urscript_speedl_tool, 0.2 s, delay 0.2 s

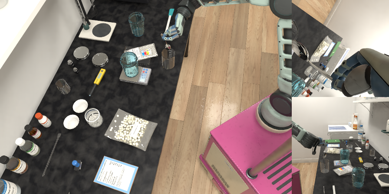R 12 829 787, -91 33 -24, 30 15 -94, 0, tips 13 34 104, 20 43 105, 6 44 104, -9 36 47, -18 35 42. Camera 1815, -8 87 49, 100 9 0

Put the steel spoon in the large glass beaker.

speedl(in_tool([0.003, -0.001, 0.002, 0.00, 0.00, 0.00]), a=5)
rq_move(255)
set_thumb([0.000, 0.000, 0.000])
set_index([0.000, 0.000, 0.000])
set_middle([0.000, 0.000, 0.000])
set_ring([0.000, 0.000, 0.000])
set_little([0.000, 0.000, 0.000])
